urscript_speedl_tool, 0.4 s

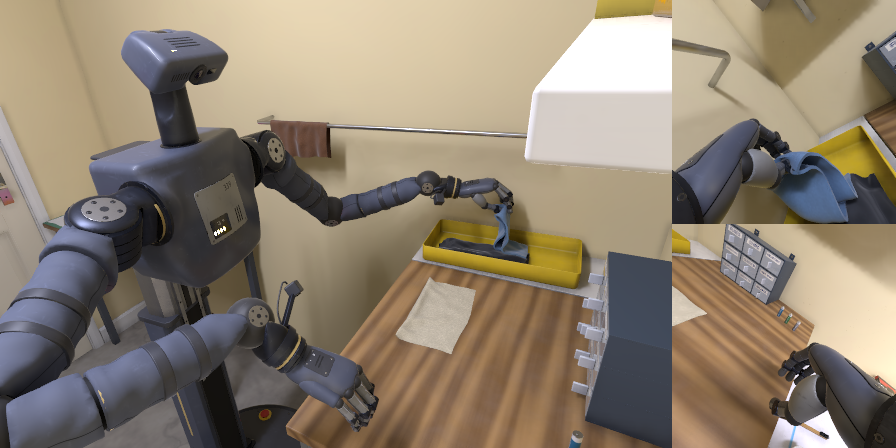R -22 553 460, 18 98 10, 92 -13 -37, 34, tips 15 23 124, 21 71 125, 4 71 125, -12 72 121, -28 74 109. L 430 494 1015, 65 74 -16, -72 67 18, 0, tips 14 -47 121, 22 -59 126, 4 -58 126, -12 -51 121, -27 -54 109. Base. Camera 768, -4 44 90, 100 8 0

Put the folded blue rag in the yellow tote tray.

speedl(in_tool([0.000, 0.000, 0.000, 0.00, 0.00, 0.00]), a=5) # right
rq_move(165) # right
set_thumb([0.000, 0.000, 0.000]) # right
set_index([0.000, 0.000, 0.000]) # right
set_middle([0.000, 0.000, 0.000]) # right
set_ring([0.000, 0.000, 0.000]) # right
set_little([0.000, 0.000, 0.000]) # right
speedl(in_tool([-0.018, 0.077, 0.011, -0.21, 0.06, 0.07]), a=5) # left
rq_move(255) # left
set_thumb([0.000, 0.000, 0.000]) # left
set_index([0.000, 0.000, 0.000]) # left
set_middle([0.000, 0.000, 0.000]) # left
set_ring([0.000, 0.000, 0.000]) # left
set_little([0.000, 0.000, 0.000]) # left
set_base([0.000, 0.000, 0.000])
